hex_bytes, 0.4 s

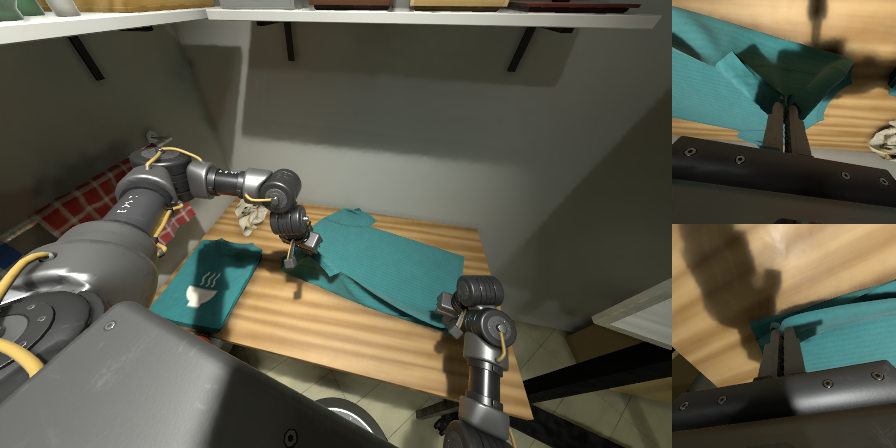R 337 693 261, 1 100 4, -92 0 39, 4. L -88 578 442, 12 95 29, -92 0 39, 4. Base. Head 23 46. Camera 776, 0 72 70, 100 0 0

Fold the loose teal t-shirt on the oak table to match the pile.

81D80381C80F7DC803FFF82B7FE804800800800F21800800800800800
